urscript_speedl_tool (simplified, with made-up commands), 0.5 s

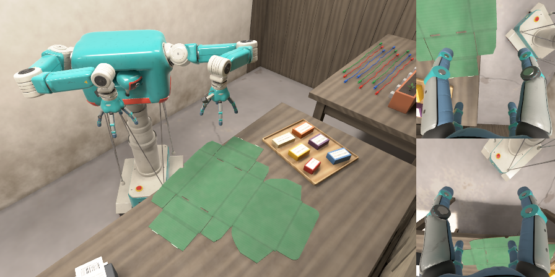R -373 707 874, 0 100 0, 100 0 7, 126, tips 0 -73 123, 72 0 123, 0 72 123, -72 0 123. L 34 720 956, 0 100 0, -100 0 -7, 126, tips 0 73 123, 73 0 123, 0 -73 123, -73 0 123. Base. Camera 1676, -1 67 74, 100 2 0

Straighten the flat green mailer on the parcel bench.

right: speedl(in_tool([-0.001, -0.001, 0.000, 0.00, 0.00, 0.00]), a=5)
right: rq_move(0)
right: set_thumb([0.000, 0.000, 0.000])
right: set_index([0.000, 0.000, 0.000])
right: set_middle([0.000, 0.000, 0.000])
right: set_ring([0.000, 0.000, 0.000])
left: speedl(in_tool([0.001, 0.001, 0.000, 0.00, 0.00, 0.00]), a=5)
left: rq_move(0)
left: set_thumb([0.000, 0.000, 0.000])
left: set_index([0.000, 0.000, 0.000])
left: set_middle([0.000, 0.000, 0.000])
left: set_ring([0.000, 0.000, 0.000])
set_base([0.109, -0.001, 0.351])
